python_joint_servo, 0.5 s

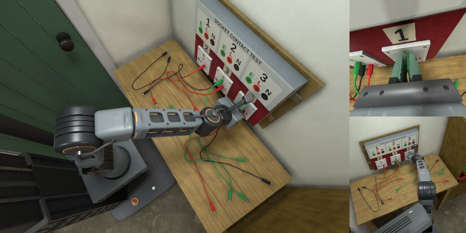R joints 23 13 106 -99 -19 -92, 605 -166 950, 86 -2 -50, -2 -100 0, 12. Torso joints 315. Base. Camera 295 -270 1541, 15 33 -93, 82 -56 -7
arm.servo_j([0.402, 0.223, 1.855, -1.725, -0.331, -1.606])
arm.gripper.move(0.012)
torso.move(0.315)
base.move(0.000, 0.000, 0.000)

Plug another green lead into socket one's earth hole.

arm.servo_j([0.394, 0.259, 1.814, -1.715, -0.328, -1.608])
arm.gripper.move(0.000)
